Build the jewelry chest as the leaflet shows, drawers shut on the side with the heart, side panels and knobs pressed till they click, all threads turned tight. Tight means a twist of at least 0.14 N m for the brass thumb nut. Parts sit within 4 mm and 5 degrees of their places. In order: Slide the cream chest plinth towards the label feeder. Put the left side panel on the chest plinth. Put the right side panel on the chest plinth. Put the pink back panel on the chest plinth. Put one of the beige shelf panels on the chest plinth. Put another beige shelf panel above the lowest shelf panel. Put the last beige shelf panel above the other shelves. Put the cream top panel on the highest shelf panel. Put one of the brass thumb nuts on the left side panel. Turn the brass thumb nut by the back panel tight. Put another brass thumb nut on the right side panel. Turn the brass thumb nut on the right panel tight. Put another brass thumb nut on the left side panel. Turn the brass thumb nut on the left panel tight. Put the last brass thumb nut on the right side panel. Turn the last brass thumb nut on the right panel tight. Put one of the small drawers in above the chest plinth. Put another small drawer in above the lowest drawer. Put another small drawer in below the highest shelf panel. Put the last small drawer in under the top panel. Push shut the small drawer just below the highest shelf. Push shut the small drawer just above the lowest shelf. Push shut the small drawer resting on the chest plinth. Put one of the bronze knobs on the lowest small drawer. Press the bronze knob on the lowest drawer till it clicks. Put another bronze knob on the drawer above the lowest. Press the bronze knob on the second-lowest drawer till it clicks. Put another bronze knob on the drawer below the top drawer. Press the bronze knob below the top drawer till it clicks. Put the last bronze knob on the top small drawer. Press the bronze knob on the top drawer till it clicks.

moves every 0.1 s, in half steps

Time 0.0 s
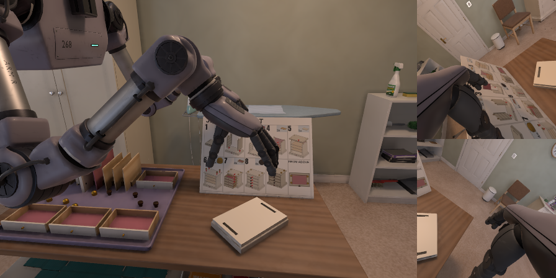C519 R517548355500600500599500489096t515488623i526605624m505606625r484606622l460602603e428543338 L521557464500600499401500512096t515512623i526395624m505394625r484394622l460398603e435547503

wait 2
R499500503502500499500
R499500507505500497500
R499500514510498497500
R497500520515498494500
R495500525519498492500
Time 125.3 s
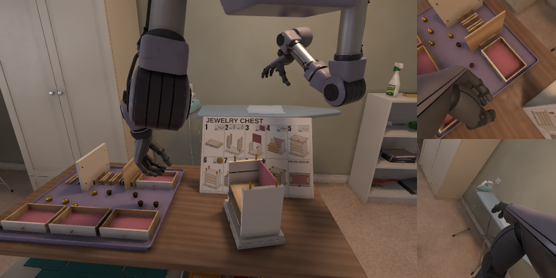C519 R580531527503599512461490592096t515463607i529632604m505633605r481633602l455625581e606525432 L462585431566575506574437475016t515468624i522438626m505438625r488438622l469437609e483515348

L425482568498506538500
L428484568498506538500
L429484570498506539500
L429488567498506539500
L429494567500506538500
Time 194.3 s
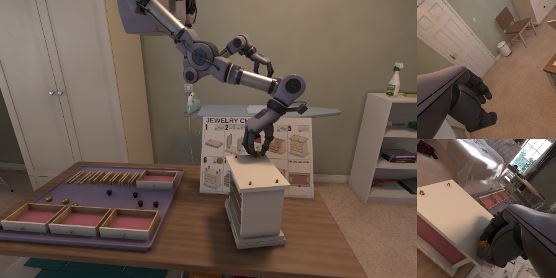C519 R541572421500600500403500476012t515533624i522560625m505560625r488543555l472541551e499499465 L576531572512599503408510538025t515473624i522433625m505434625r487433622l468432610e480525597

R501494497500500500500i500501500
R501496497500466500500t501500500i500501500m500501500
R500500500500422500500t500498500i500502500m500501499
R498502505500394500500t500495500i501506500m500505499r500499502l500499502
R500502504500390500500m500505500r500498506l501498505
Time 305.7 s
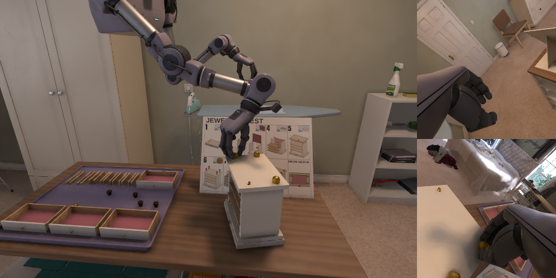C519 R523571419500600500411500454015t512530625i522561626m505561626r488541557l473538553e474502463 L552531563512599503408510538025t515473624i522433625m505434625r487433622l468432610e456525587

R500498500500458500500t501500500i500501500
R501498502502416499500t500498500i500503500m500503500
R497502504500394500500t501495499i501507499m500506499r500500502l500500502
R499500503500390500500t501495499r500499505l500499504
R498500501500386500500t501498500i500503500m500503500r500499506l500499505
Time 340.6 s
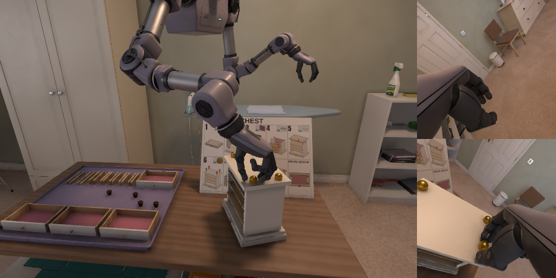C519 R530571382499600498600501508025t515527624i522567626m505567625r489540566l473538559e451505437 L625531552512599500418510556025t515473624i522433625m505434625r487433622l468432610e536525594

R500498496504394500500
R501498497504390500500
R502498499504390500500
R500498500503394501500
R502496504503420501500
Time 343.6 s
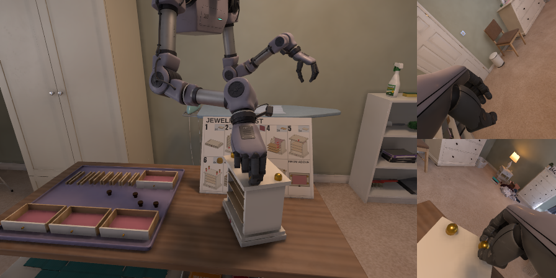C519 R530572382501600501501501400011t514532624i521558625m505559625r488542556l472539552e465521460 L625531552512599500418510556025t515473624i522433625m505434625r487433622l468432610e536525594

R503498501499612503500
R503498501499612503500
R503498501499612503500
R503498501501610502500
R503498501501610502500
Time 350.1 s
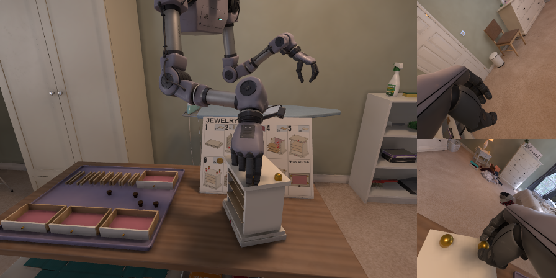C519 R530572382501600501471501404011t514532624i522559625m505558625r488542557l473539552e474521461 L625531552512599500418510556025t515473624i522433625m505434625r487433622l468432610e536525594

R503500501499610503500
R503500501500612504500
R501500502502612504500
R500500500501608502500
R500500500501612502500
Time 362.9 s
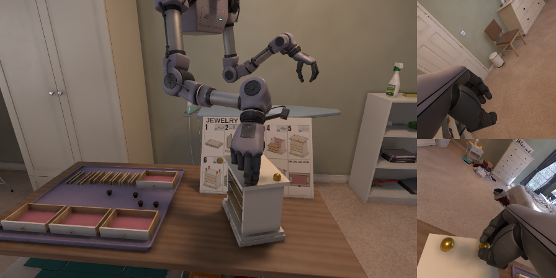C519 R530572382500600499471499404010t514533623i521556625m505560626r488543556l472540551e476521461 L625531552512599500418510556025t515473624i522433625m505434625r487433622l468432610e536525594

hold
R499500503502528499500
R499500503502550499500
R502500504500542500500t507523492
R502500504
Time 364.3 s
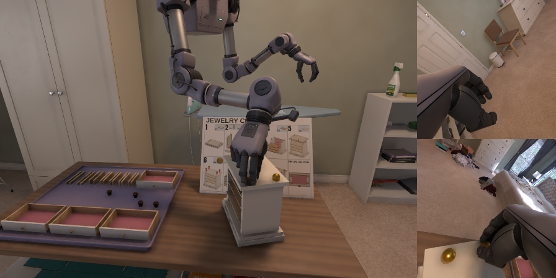C519 R530571382500600499448499414011t518534623i521557625m505564627r488543556l472540551e483520460 L625531552512599500418510556025t515473624i522433625m505434625r487433622l468432610e536525594

Rt499494500i501508499m500504499r500499503l500499502
Rt498494501i501510500r500499505l501498505
Ri501510501m500503499r500499505l501497506
R500498500i500503501m500500499r500499505l500498505
R500490500m500499500r500499505l500500504
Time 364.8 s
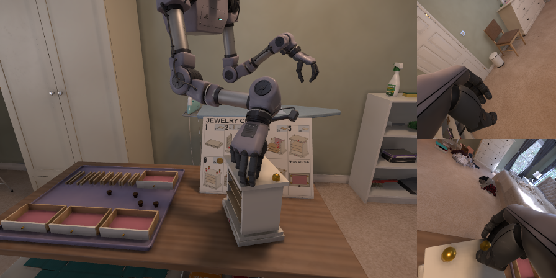C519 R530571382500600500448500414026t516528624i522569625m505568625r488542561l473537557e483520460 L625531552512599500418510556025t515473624i522433625m505434625r487433622l468432610e536525594

R499482498i500498500r500498504
R499474498r500499503
R498472501t499500500l500500501
R498480501
hold
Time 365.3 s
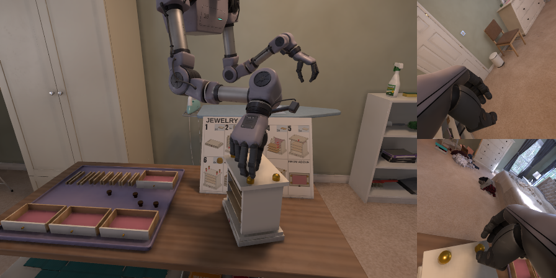C519 R530566382500600500448500414024t515527624i522567625m505567625r489540566l473538559e482520460 L625531552512599500418510556025t515473624i522433625m505434625r487433622l468432610e536525594

hold
hold
Rt500499500i500502501
Rt500491502i501511503m500506502r500498505l500499501
Rt500477502i502525502m500519502r500500524l501497514
Rt500468499i503529499m500529501r499527550l499510538
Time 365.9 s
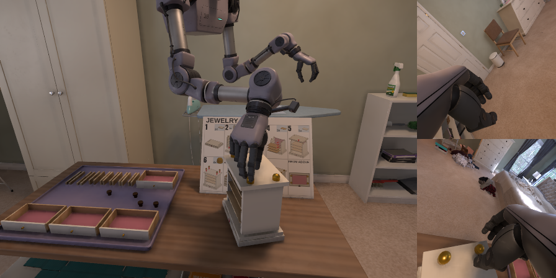C519 R530566382500600500448500414055t515512627i524585628m505579627r489538583l474535569e482520460 L625531552512599500418510556025t515473624i522433625m505434625r487433622l468432610e536525594

Rt500471497i503526497m500530499r496555549l492543546
Rt500481497m500521498r495563528l487563528
Ri501507498m500511498l490549506
Rr498516498l495525494
Rr499506498l498509496
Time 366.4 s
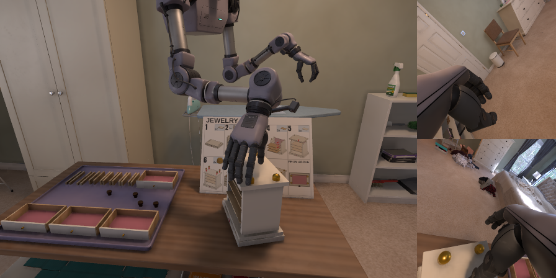C519 R530566382500600500448500414096t515488623i526605624m505606625r484604622l461599605e482520460 L625531552512599500418510556025t515473624i522433625m505434625r487433622l468432610e536525594

Rr500503499
hold
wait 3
R496488518510486502500t500507501i499493501m500497500r500497500l500498501
R492478536517474502500t500511501i499490501m500494500r501493500l501496502
R480486547517468502500t500513501i499488501m500491500r501491500l501493503
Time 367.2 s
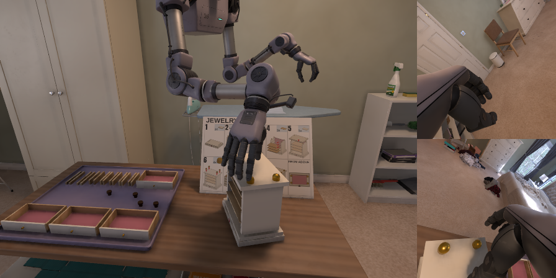C519 R529563386499600506456505410092t515494624i525598625m505603625r484603622l461600605e479521460 L625531552512599500418510556025t515473624i522433625m505434625r487433622l468432610e536525595

R468502551516466500500t500511500i499489500m500490500r501490500l501493503
R458512552516464500500t500511500i499489500m500489500r501490500
R453516548513464500500t500511500i499490500m500489500r501489500l501495502
R451522544513464500500t500511500i499490500m500489500r501489500l501493502
R449526541512464501500t500511500i499490500m500489500r501489500l502491502
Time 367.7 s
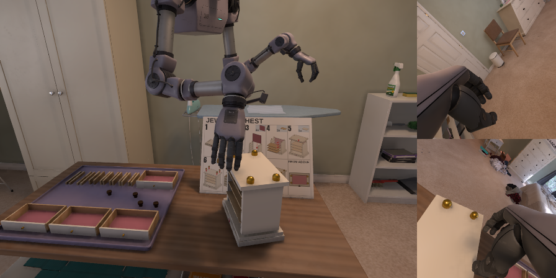C519 R519565398495599516484515402060t515510624i524583625m505588625r486588622l463591608e458521465 L625531552512599500418510556025t515473624i522433625m505434625r487433622l468432610e536525595

R450526538510464502500t500511500i499489500m500489500r501490500l502490501
R449526536509464500500t500509500i499489500m500489500r501490500l502490500
R452526533507464501500t500509500i499489500m500489500r501489500l502490500
R451526531507462501500t500509500i500495500m500489500r501489500l502490500
R454526529507462501500t500504500i500495500m500495500r501490500l502490500
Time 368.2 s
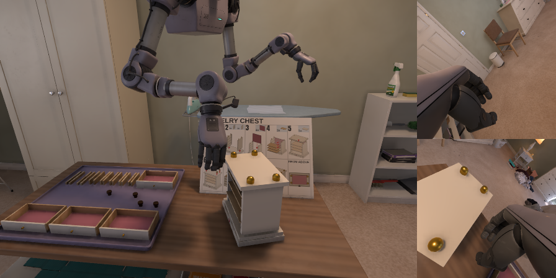C519 R505573409487597522520524405025t515527624i522565625m505569625r487569622l466573610e437515467 L625531552512599500418510556025t515473624i522433625m505434625r487433622l468432610e536525595

R453524527505462502500t500503500m500495500r500495500l502490500
R455524526504462503500m500499500r500497500l501495500
R456522524504464503500t501510497i500495498m500496499l501497500
R456522524504464503500t500501500i500499500m500497500
R458520523504464503500t500504499i500497499m500498499
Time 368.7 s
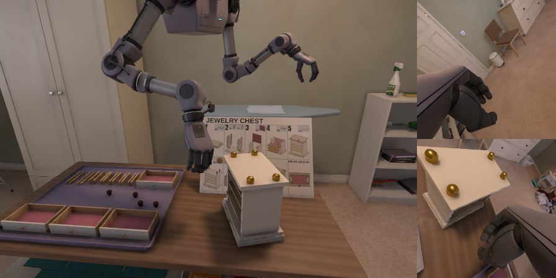C519 R493579416477595519550528418012t515534623i522560624m505563625r488563622l468564609e422506467 L625531552512599500418510556025t515473624i522433625m505434625r487433622l468432610e536525595

R459520522504462503500t501509498i500495499m500497499
R463518520504462503500t500498500i500501500m500500501
R462518518502464504500t500495501i500504501m500501501
R462518518502462504500t499493502
R465518519502462504500
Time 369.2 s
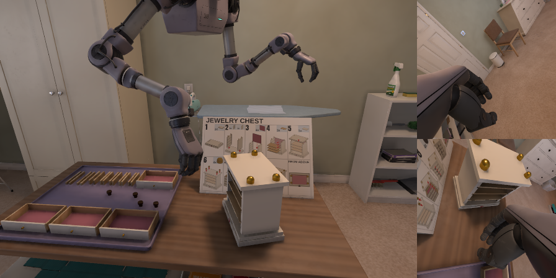C519 R482584421468594511575532442015t515532624i522562625m505563625r488563622l468564609e413498466 L625531552512599500418510556025t515473624i522433625m505434625r487433622l468432610e536525595

R467518518502464504500
R467516518503464505500
R466516516503462505500
R467516515504464503500
R468516517504464503500
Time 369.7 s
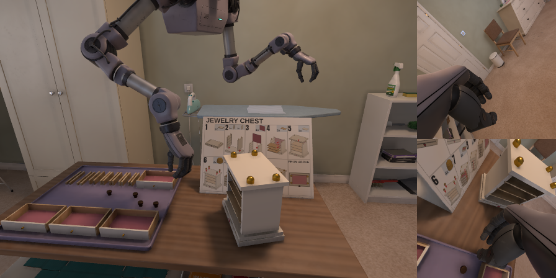C519 R473589425463593501589536471017t515531624i522563625m505563625r488563622l468564609e409493465 L625531552512599500418510556025t515473624i522433625m505434625r487433622l468432610e536525594

R468514517504462503500
R470514516504462503500
R470514516505462504500
R473514517504462503500
R475512516504464503500
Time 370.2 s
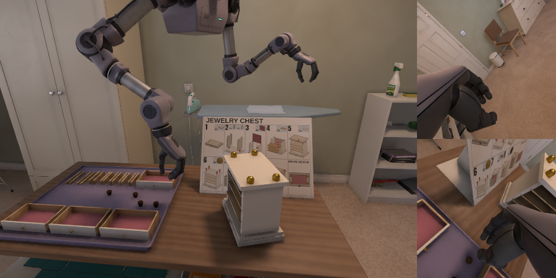C519 R466592429461592492592539501017t515531624i522563625m505563625r488563622l468564609e406490465 L625531552512599500418510556025t515473624i522433625m505434625r487433622l468432610e536525594

R472512515505464504500
R475512516506464503500
R476512515507462501500
R477512517507462501500
R477512517507462501500
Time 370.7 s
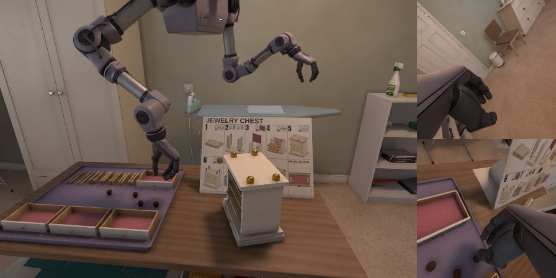C519 R458596433465592482584540536017t515531624i522563625m505563625r488563622l468564609e405488463 L625531552512599500418510556025t515473624i522433625m505434625r487433622l468432610e536525594

R475512518507462501500
R477510517507462501500
R482508517509464500500
R485504519509464500500
R487502518511464499500
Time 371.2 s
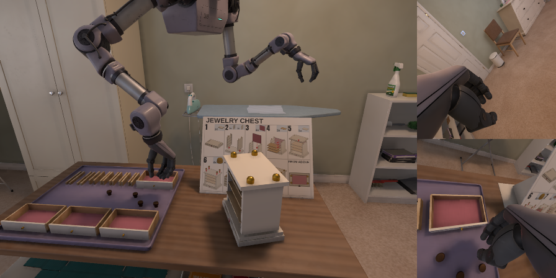C519 R453598438472593477567536565017t515531624i522563625m505563625r488563622l468564609e405488463 L625531552512599500418510556025t515473624i522433625m505434625r487433622l468432610e536525594

R490500519511464499500
R492500518510464497500
R491500521512464496500
R489502522514464497500
R490502519514464497500
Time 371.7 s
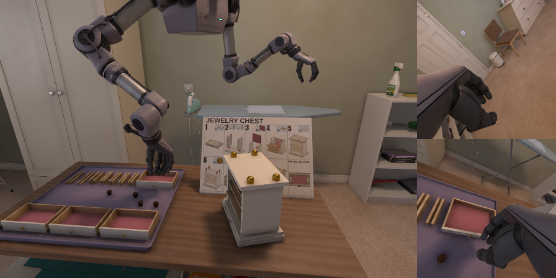C519 R451598443482596479542527587017t515531624i522563625m505563625r488563622l468564609e406488462 L625531552512599500418510556025t515473624i522433625m505434625r487433622l468432610e536525594

R488504520513466495500
R485504519513466495500
R485506519515466494500
R485510519517466493500
R483514516517466493500
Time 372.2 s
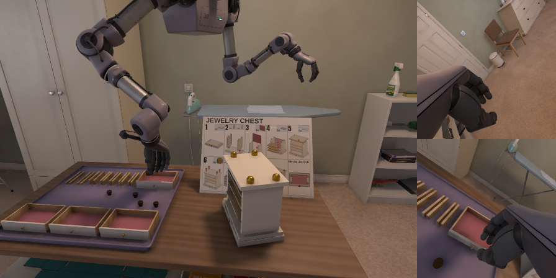C519 R448600449493599488513513598017t515531624i522563625m505563625r488563622l468564609e408491463 L625531552512599500418510556025t515473624i522433625m505434625r487433622l468432610e536525594

R484516513517468493500
R487524509517472493500
R489530506515478494500
R495522503509486495500
hold
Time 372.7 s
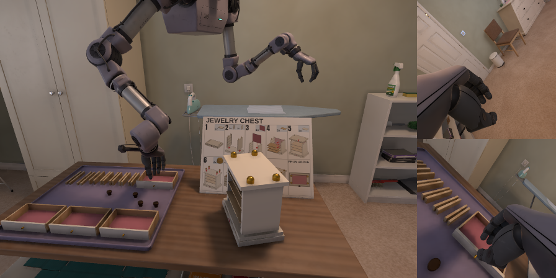C519 R445606452501600500490500600017t515531624i522563625m505563625r488563622l468564609e413498466 L625531552512599500418510556025t515473624i522433625m505434625r487433622l468432610e536525594

hold
hold
R502514499499500503500
R502528499
R503534501
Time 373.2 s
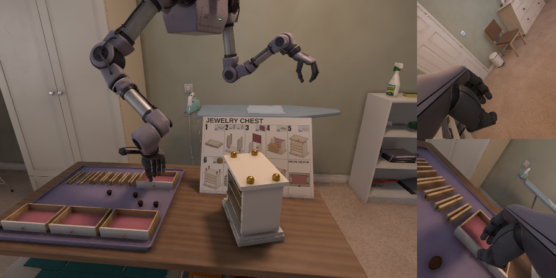C519 R445609451500600500490500599017t515531624i522563625m505563625r488563622l468564609e416501467 L625531552512599500418510556025t515473624i522433625m505434625r487433622l468432610e536525594

R499530498
R499524498
R500518500
R500510500
hold
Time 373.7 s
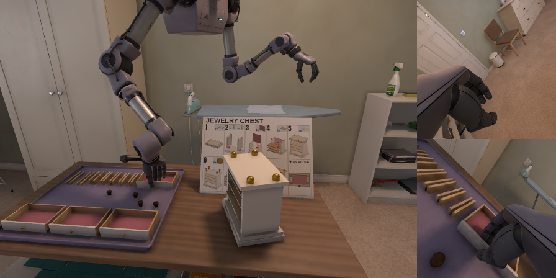C519 R445615451500600500490500599017t515531624i522563625m505563625r488563622l468564609e421506469 L625531552512599500418510556025t515473624i522433625m505434625r487433622l468432610e536525594

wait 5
R498500501
hold
hold
hold
Rt500504500i500497500m500496500r500496500l501496500
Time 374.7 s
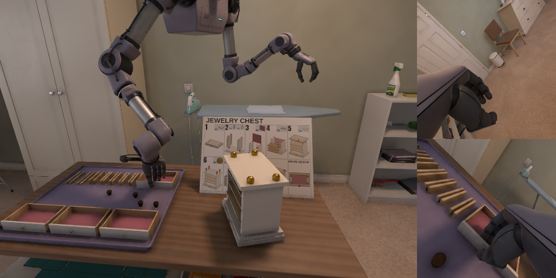C519 R445615451499600500490500599017t515531624i522563625m505563625r488563622l468564609e420506469 L625531552512599500418510556025t515473624i522433625m505434625r487433622l468432610e536525594

Rt500505500i500496500m500495500r500495500l501495500
Rt500505500i500495500m500495500r500495500l501494500
Rt500505500i500495500m500494500r500495500l501494500
Rt500504500i500495500m500495500r500495500l501494500
Rt500501500i500499500m500494500r500495500l501495500
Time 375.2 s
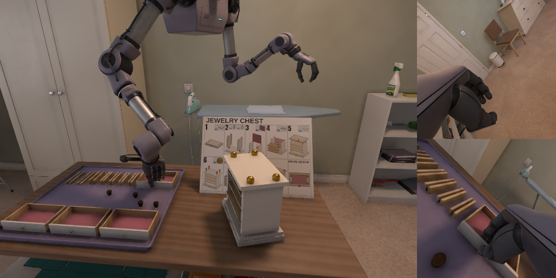C519 R445615451499600500490500599004t515537625i521557626m505554626r489555622l470554610e420506469 L625531552512599500418510556025t515473624i522433625m505434625r487433622l468432610e536525594

Rt501506498i500496499m500499499r500495500
Rt502519493i499490496m500497497
Rt504529486i499484493m500494495
Rt504530485i499483492m500492496l500499500
R500488500i499482492m500491496r500494497
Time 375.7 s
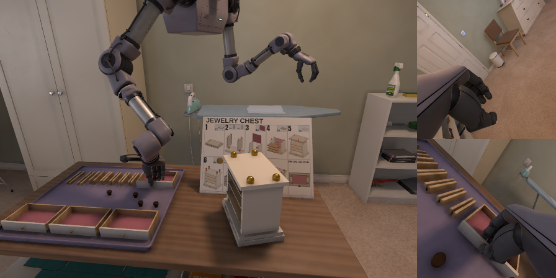C519 R445614451499600500490500599000t515540624i521557625m505554625r489552622l471552610e420506469 L625531552512599500418510556025t515473624i522433625m505434625r487433622l468432610e536525594

R500468500l500499500
R499448494500508500500
R502432487502524499500
R507426471504534498500
R514436454504536498500
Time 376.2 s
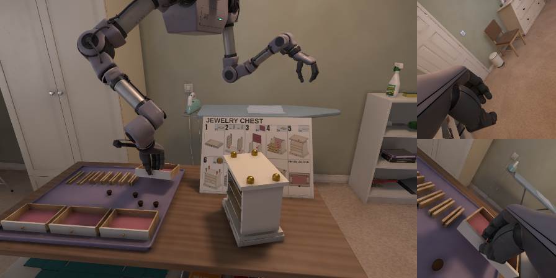C519 R446599447500600501507499600000t515541623i521557626m505554625r489551622l471551610e410492459 L625531552512599500418510556025t515473624i522433625m505434625r487433622l468432610e536525595

R521454437503538496500
R526474425503538496500
R530490416503540496500
R533504414503540496500
R535512418504538498500
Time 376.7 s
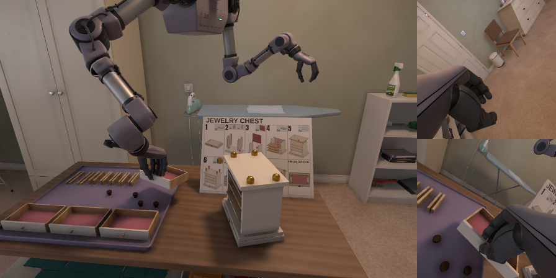C519 R453595427502600502541497591000t515541623i521557626m505554625r489551622l471551610e414484443 L625531552512599500418510556025t515473624i522433625m505434625r487433622l468432610e536525594

R538516423502538499500
R543520427501536497500
R546524430501536497500
R552526431502538499500t503527487i498481492
R556526436502538499500
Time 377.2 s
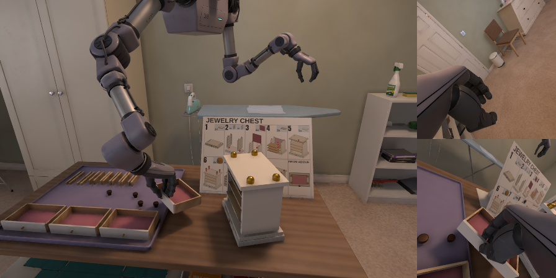C519 R465601408505600504570494572000t515541623i521557626m505554625r489551622l471551610e429496440 L625531552512599500418510556025t515473624i522433625m505434625r487433622l468432610e536525594

R563528444502538499500
R569526451499538498500
R574522465499538498500
R576516477500536500500
R574512490502530499500
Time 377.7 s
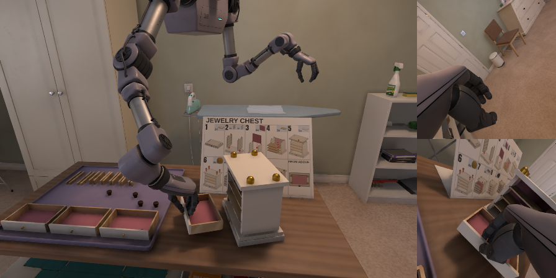C519 R484607398507600503589492544000t515541623i521557626m505554625r489551622l471551610e445504438 L625531552512599500418510556025t515473624i522433625m505434625r487433622l468432610e536525594

R559506500499520498500
R540502503499512498500
R517498502
R504498500500502500500
Ri498480491
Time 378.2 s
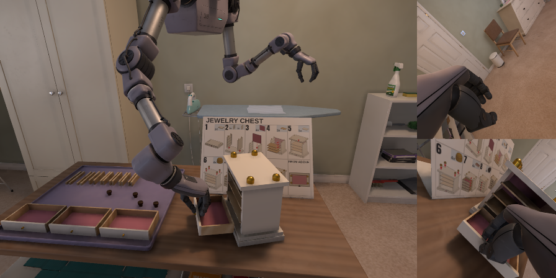C519 R491607398507600503593492537000t515541623i521557626m505554625r489551622l471551610e446506440 L625531552512599500418510556025t515473624i522433625m505434625r487433622l468432610e536525594

hold
R504502500500500496500
R513506502502498492500
R519508506502498492500
R521502505
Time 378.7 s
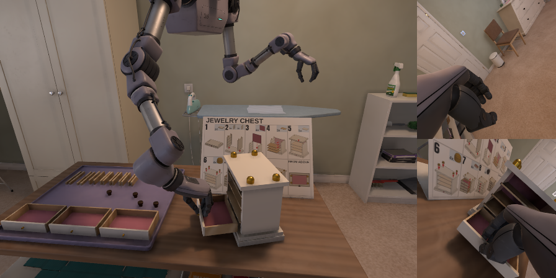C519 R494608399512599504592487537000t515541623i521557626m505554625r489551622l471551610e450507439 L625531552512599500418510556025t515473624i522433625m505434625r487433622l468432610e536525594

R515500503
R512500501
R513500502
R513500502
R510500502
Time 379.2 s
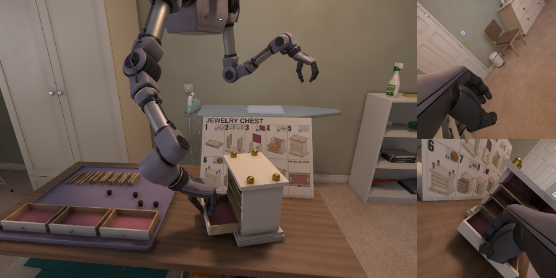C519 R498608400512599504592487538000t515541623i521557626m505554625r489551622l471551610e451508440 L625531552512599500418510556025t515473624i522433625m505434625r487433622l468432610e536525594

hold
hold
Rt502526488
hold
R508500502
R525500505
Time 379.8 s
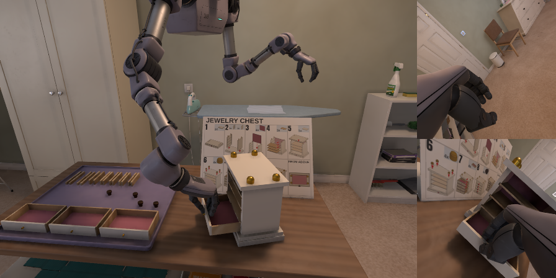C519 R499608400512599504592487538000t515540624i521556626m505554625r489551622l471551610e452508440 L625531552512599500418510556025t515473624i522433625m505434625r487433622l468432610e536525594

R536500508
R537500505
R527502504
R522502502
R513500502
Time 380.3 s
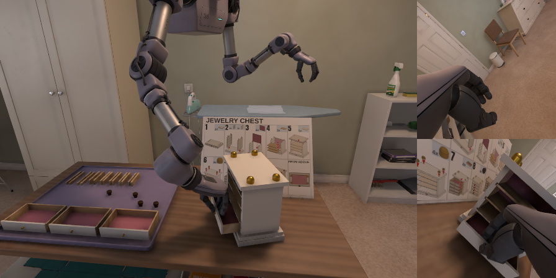C519 R507609401512599504592487538000t515540624i521556626m505554625r489551622l471551610e456510442 L625531552512599500418510556025t515473624i522433625m505434625r487433622l468432610e536525594

R507500501
hold
hold
hold
R500500500501500502500t501514495i499490496m500496498r500497499
Rt500501500i500499500m500499500r500499500
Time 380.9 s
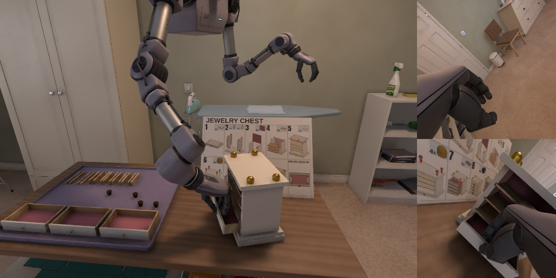C519 R507609401511599504592488538000t515540624i521557626m505554625r489551622l471551610e456510442 L625531552512599500418510556025t515473624i522433625m505434625r487433622l468432610e536525594

Rt500499500i500501500m500501500r500501500l500501500
hold
Rt500500499i500501499m500501499r500501500l500502500
Rm500501500r500502500l500502500
Rt500496500i500505500m500505500r500505500l499505500
Rt500493500i501506500m500507500r499507499l499506500
